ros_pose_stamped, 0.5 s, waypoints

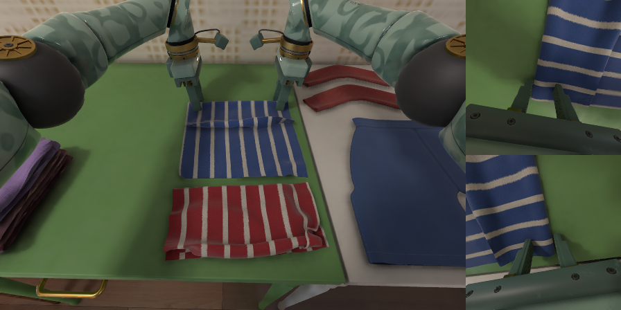R 718 -121 817, -5 10 -99, 100 0 -5, 36. L 715 92 818, -5 -12 -99, -100 1 5, 36. Base. Head 0 50. Camera 245 0 1159, 64 0 -77, 0 -100 0
right_pose: {position: {x: 0.7177, y: -0.1206, z: 0.8166}, orientation: {x: -0.705, y: -0.707, z: -0.018, w: 0.056}}
right_gripper: {position: 0.0363}
left_pose: {position: {x: 0.7146, y: 0.0917, z: 0.8177}, orientation: {x: 0.704, y: -0.707, z: 0.024, w: 0.059}}
left_gripper: {position: 0.0362}
base: {forward: 0.0000, left: 0.0000, turn_left: 0.000}
head: {pan: 0.001, tilt: 0.873}

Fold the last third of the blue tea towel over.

right_pose: {position: {x: 0.7180, y: -0.1208, z: 0.8138}, orientation: {x: -0.706, y: -0.706, z: -0.022, w: 0.052}}
right_gripper: {position: 0.0323}
left_pose: {position: {x: 0.7144, y: 0.0917, z: 0.8141}, orientation: {x: 0.706, y: -0.706, z: 0.030, w: 0.055}}
left_gripper: {position: 0.0312}
base: {forward: 0.0001, left: -0.0002, turn_left: 0.000}
